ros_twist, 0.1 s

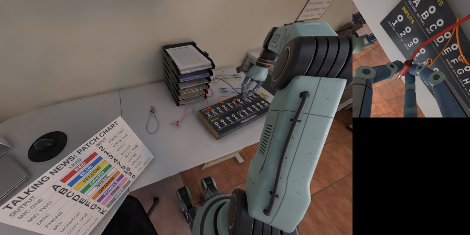R 386 -331 973, -15 20 -97, 47 -84 -25, 6, tips 0 -23 146, 5 1 148, -5 1 149. Base. Camera 54 184 1394, 58 -21 -79, -34 -94 0

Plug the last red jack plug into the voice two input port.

twist: {linear: {x: 0.002, y: 0.130, z: 0.008}, angular: {x: 1.00, y: -0.54, z: 0.48}}
gripper: {position: 0.021}
thumb: {thumb_x: 0.000, thumb_y: 0.000, thumb_z: 0.000}
index: {index_x: 0.000, index_y: 0.000, index_z: 0.000}
middle: {middle_x: 0.000, middle_y: 0.000, middle_z: 0.000}
cmd_vel: {linear: {x: 0.000, y: 0.000}, angular: {z: 0.00}}
